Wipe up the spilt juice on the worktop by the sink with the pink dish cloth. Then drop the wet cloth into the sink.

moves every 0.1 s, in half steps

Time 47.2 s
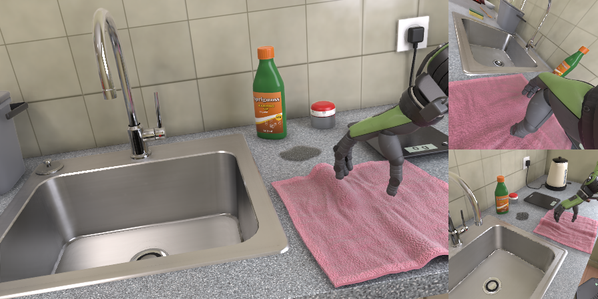C524 R552583400491600500430494571074t515502624i521591626m504592625r488592622e643508389

R514534499502514488500
R507520498501508493500
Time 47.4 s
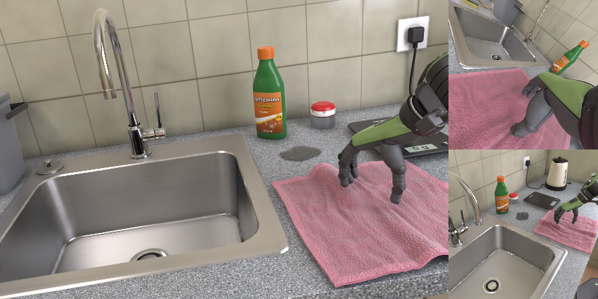C524 R554587399495600501433496574074t515502624i521591626m504592625r488592622e644515383

hold
R500500500
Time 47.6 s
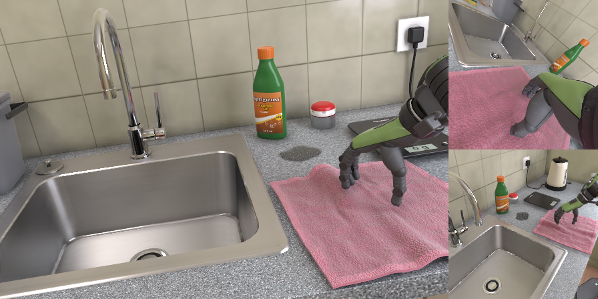C524 R554587399496600501434497575074t515502624i521591626m504592625r488592622e643516382

R500500500
hold
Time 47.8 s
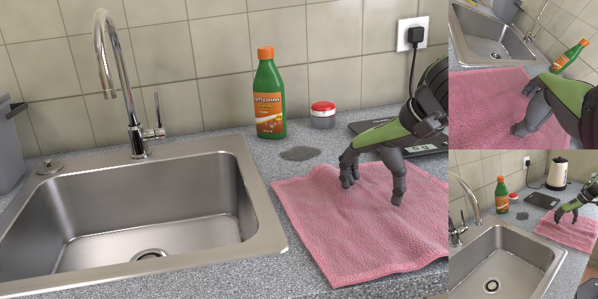C524 R554587399496600501434496575074t515502624i521591626m504592625r488592622e643516382

R500502500
R500506500501502498500
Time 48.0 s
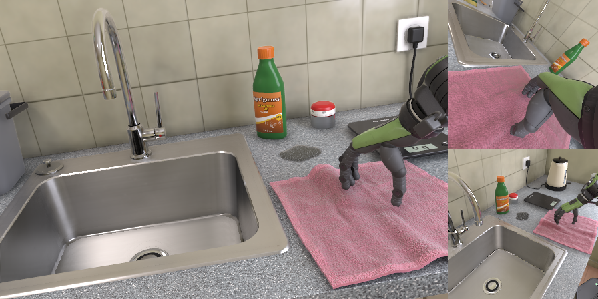C524 R554587400496600501434497575074t515502624i521591626m504592625r488592622e643516382

R498510499500502497500
R498510499500502497500
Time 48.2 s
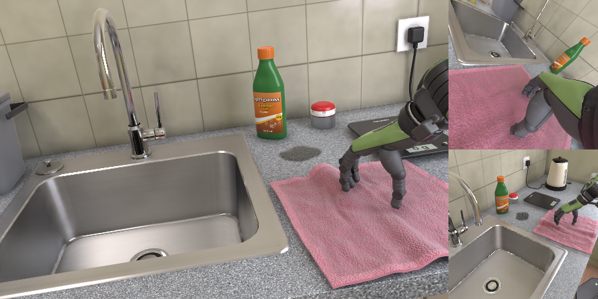C524 R554589399497600501434497575074t515502624i521591626m504592625r488592622e643518380

R500510500500502497500
R500510500500502497500
